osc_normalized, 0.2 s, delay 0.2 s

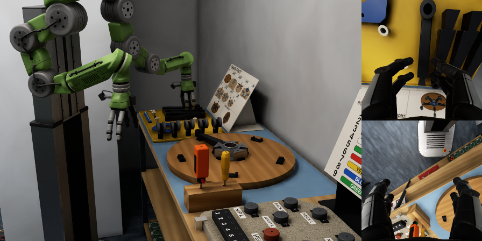R 266 -179 231, 0 0 -100, 0 100 0, 126, tips 18 -74 147, 18 74 147, -18 74 147, -18 -74 147. L 239 664 79, 6 2 -100, -56 83 -2, 35, tips 19 25 146, 18 -25 146, -18 -25 146, -18 25 147. Base. Camera 966 -1565 782, -31 90 -32, 95 32 -1

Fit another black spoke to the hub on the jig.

[0.000, 0.000, 0.000, 0.000, 0.000, 0.000, -1.00, 0.000, 0.000, 0.000, 0.000, 0.000, 0.000, 0.000, 0.000, 0.000, 0.000, 0.000, 0.000, 0.000, 0.002, -0.005, 0.000, 0.003, -0.003, 0.45, 0.000, 0.000, 0.000, 0.000, 0.000, 0.000, 0.000, 0.000, 0.000, 0.000, 0.000, 0.000, 0.000, 0.000, 0.000]
